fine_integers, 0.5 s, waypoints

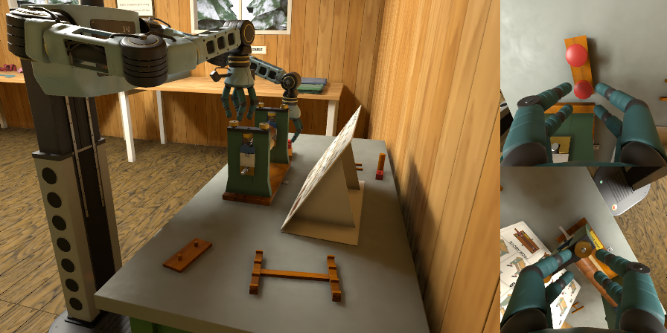R 462 66 261, 0 0 -100, -82 58 0, 32, tips 19 -25 131, 19 24 131, -19 23 131, -19 -24 131. L 541 448 92, -1 0 -100, 100 -2 -1, 32, tips 19 24 131, 19 -24 131, -19 -24 131, -19 24 131. Base. Camera 778 -890 481, -26 90 -36, 96 28 1
46226,6581,26088,-14442,27883,35,3240,1851,-2453,13145,1857,2406,13083,-1857,2341,13051,-1857,-2366,13072,54116,44828,9161,-22359,-21949,77,3223,1857,2434,13074,1857,-2409,13102,-1857,-2391,13110,-1857,2360,13063,0,0,0

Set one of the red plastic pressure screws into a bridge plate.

46211,6586,26086,-14444,27887,37,3240,1850,-2447,13148,1857,2417,13077,-1857,2315,13068,-1857,-2342,13078,54079,44882,8234,-22225,-22143,-36,3185,1854,2426,13074,1857,-2379,13095,-1857,-2291,13110,-1857,2384,13069,17,14,0
